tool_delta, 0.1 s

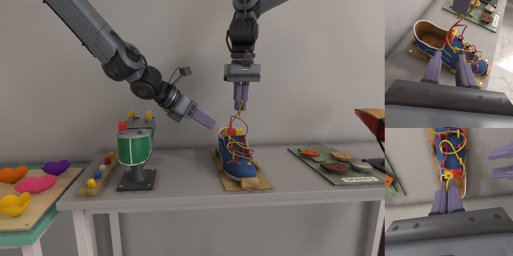R 140 123 755, -2 100 2, -99 -2 -13, 6. L 41 163 726, 77 57 29, 35 0 -94, 30. Base. Camera 311, 0 24 97, 100 2 0

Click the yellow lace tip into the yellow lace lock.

R499500512502502503494 L500500500
